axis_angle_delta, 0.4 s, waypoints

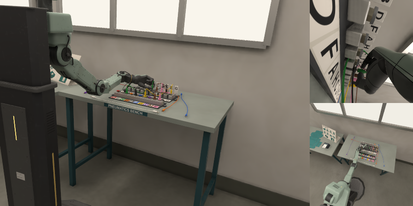R 871 -218 926, -3 -94 -33, 98 -9 16, 8, tips 23 37 129, 23 76 131, 8 53 87, -13 48 79. Base. Camera -873 -837 1400, 90 31 -31, 34 -94 7

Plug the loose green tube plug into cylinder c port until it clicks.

position: -0.2 -0.1 1.3; rotation: 0.63 -0.75 -0.20 2.4; gripper: 0.7; thumb: -0.1 0.1 0.0; index: -0.1 -0.1 0.0; middle: 0.0 0.0 0.2; ring: 0.0 0.0 0.0
base: 0.0 0.0 0.0
